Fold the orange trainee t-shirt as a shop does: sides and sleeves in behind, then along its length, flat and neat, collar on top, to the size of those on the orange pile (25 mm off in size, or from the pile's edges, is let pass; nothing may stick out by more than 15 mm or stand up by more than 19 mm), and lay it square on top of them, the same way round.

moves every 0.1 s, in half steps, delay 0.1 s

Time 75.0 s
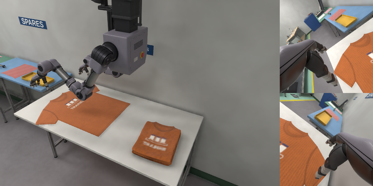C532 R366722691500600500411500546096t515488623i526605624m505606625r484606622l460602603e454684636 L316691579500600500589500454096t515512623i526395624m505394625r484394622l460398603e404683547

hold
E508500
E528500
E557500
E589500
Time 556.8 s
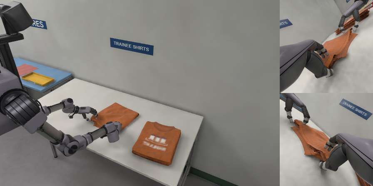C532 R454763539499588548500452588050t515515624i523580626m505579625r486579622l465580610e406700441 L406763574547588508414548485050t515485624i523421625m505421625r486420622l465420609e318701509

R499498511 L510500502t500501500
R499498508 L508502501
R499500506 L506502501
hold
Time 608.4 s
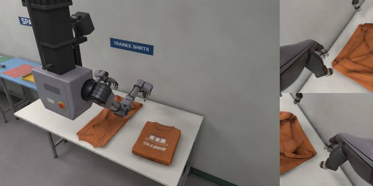C532 R514744621500600508495492600044t515517624i523576626m505576626r487577622l466577610e471707528 L440744657507600504419508442044t515483624i523424625m505423625r487423622l466423609e386710569

B483468513
B490481508
hold
hold
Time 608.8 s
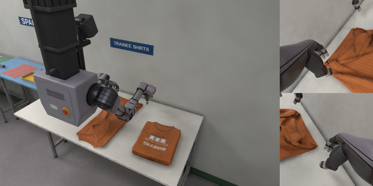C532 R517744614500600508492492599044t515517624i523576626m505576626r487577622l466577610e476708521 L442744649507600504421508440044t515483624i523424625m505423625r487423622l466423609e391710560

hold
hold
hold
hold
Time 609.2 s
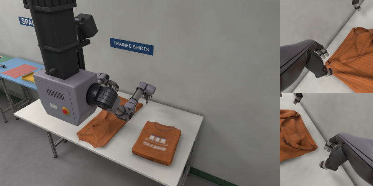C532 R516744615499600508493492599044t515517624i523576626m505576626r487577622l466577610e476707521 L441744650507600504421508440044t515483624i523424625m505423625r487423622l466423609e390710560

R496500502t500501500i500499500m500499500r500499500l500501500 L502500499500502500500t500499500m500501500r500501500
R483508502497494499500t500502500i500498500l500499500 L509508487499508503500i500501500l500501500
R469516505497486499500m500498500r500498500 L519516475499516503500m500502500
R463518507496484500500t500505499i500497499m500498499l500498500 L520520469499520503500t500499500m500501500r500501500
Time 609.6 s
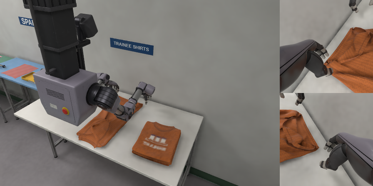C532 R513746615500600507488493599041t515519624i523575626m505575626r487576622l466576610e474707522 L443746647506600504417507445043t515482624i523424625m505424625r487424622l466424609e391710559

R461516506496484500500t500501500i500499500r500498500l500499500 L522520469497522504500t500499500i500501500m500501500r500501500l500501500
R462516508496484500500m500499500l500498500 L520520469497522504500t500496500i500502500m500501500
R461518506496484500500t500500501i500499500l500499500 L523520470497522504500t500499500r500501500l500501500
R461516506497484499500t500504500i500498500m500499500l500499500 L522520469498520505500t500496500i500502500m500501500
